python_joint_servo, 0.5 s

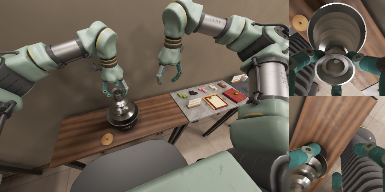R joints 113 48 -90 108 -115 126 18, 443 -243 326, 0 0 -100, -100 0 0, 59, tips 0 -38 147, 32 19 146, -33 19 147. L joints 100 12 -82 91 -123 124 28, 476 -4 272, 0 0 -100, 98 -18 0, 40, tips 0 25 145, 25 -15 145, -25 -15 146. Torso joints 391. Base. Camera 104 -26 606, 66 -21 -72, -30 -95 0
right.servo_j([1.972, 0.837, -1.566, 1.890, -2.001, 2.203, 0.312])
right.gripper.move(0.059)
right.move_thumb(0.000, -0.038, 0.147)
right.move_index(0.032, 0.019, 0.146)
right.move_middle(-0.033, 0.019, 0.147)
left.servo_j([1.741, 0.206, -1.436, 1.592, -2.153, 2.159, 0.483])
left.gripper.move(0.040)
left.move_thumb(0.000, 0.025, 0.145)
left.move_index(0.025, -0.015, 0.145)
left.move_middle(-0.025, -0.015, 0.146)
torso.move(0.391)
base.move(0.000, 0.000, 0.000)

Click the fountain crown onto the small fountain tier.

right.servo_j([1.970, 0.835, -1.569, 1.881, -2.002, 2.202, 0.305])
right.gripper.move(0.060)
right.move_thumb(0.000, -0.037, 0.146)
right.move_index(0.033, 0.019, 0.146)
left.servo_j([1.706, 0.207, -1.447, 1.600, -2.169, 2.132, 0.498])
left.gripper.move(0.025)
left.move_thumb(0.000, -0.009, 0.125)
left.move_index(-0.017, 0.009, 0.113)
left.move_middle(0.018, 0.010, 0.112)
